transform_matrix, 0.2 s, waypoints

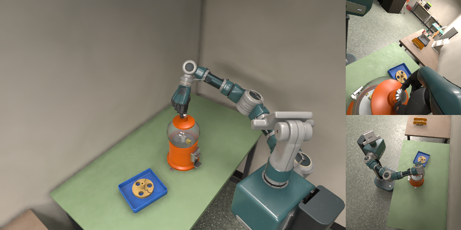R 587 -43 1175, 0 -2 -100, -47 88 -1, 15, tips 15 25 124, 16 66 125, 7 44 67, -10 40 59, -21 39 54. Base. Camera -162 555 1910, 64 -46 -61, -59 -81 -1
matrix: -0.882 -0.470 -0.001 0.587 -0.470 0.882 -0.015 -0.043 0.008 -0.013 -1.000 1.175; gripper: 0.015; thumb: 0.015 0.025 0.124; index: 0.016 0.066 0.125; middle: 0.007 0.044 0.067; ring: -0.010 0.040 0.059; little: -0.021 0.039 0.054
base: 0.000 0.000 0.000

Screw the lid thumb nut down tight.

matrix: -0.970 -0.244 0.004 0.587 -0.244 0.970 -0.019 -0.043 0.000 -0.019 -1.000 1.175; gripper: 0.000; thumb: 0.017 0.043 0.119; index: 0.018 0.050 0.120; middle: 0.007 0.044 0.064; ring: -0.010 0.041 0.058; little: -0.021 0.039 0.053
